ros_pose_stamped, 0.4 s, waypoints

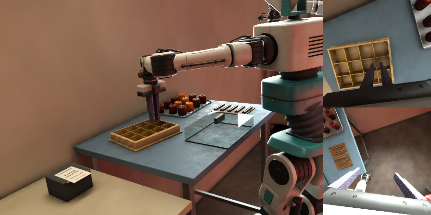R 447 -288 256, 0 0 -100, 0 -100 0, 128. L 429 467 69, 1 0 -100, 24 -97 0, 20. Base. Camera -806 1012 508, 87 -41 -28, -45 -89 -10
right_pose: {position: {x: 0.4467, y: -0.2878, z: 0.2563}, orientation: {x: -1.000, y: 0.001, z: 0.000, w: 0.000}}
right_gripper: {position: 0.1280}
left_pose: {position: {x: 0.4293, y: 0.4670, z: 0.0693}, orientation: {x: -0.993, y: -0.119, z: -0.003, w: 0.001}}
left_gripper: {position: 0.0203}
base: {forward: 0.0000, left: 0.0000, turn_left: 0.000}

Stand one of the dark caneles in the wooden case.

right_pose: {position: {x: 0.4469, y: -0.2879, z: 0.2561}, orientation: {x: -1.000, y: 0.001, z: 0.000, w: 0.001}}
left_pose: {position: {x: 0.5055, y: 0.3397, z: 0.0881}, orientation: {x: -0.999, y: -0.046, z: 0.001, w: 0.002}}
left_gripper: {position: 0.0513}
base: {forward: -0.0002, left: 0.0001, turn_left: 0.000}
